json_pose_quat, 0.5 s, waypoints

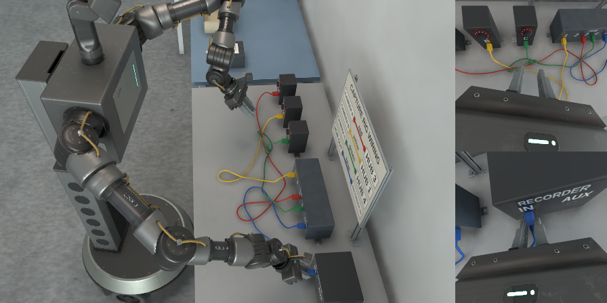R 751 -341 821, 63 12 -77, 19 -98 0, 15. L 513 206 977, 62 -8 -78, -14 -99 0, 28. Base. Camera 566 -929 2139, -8 62 -78, 99 13 0
{"right": {"position": [0.751, -0.341, 0.821], "rotation": [0.034, -0.936, -0.090, -0.338], "gripper": 0.015}, "left": {"position": [0.513, 0.206, 0.977], "rotation": [0.021, 0.940, -0.067, 0.333], "gripper": 0.028}, "base": [0.000, 0.000, 0.000]}

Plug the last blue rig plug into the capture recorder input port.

{"right": {"position": [0.748, -0.341, 0.823], "rotation": [0.034, -0.936, -0.090, -0.339], "gripper": 0.030}, "left": {"position": [0.511, 0.206, 0.977], "rotation": [0.021, 0.940, -0.067, 0.334]}, "base": [0.000, 0.000, -0.001]}
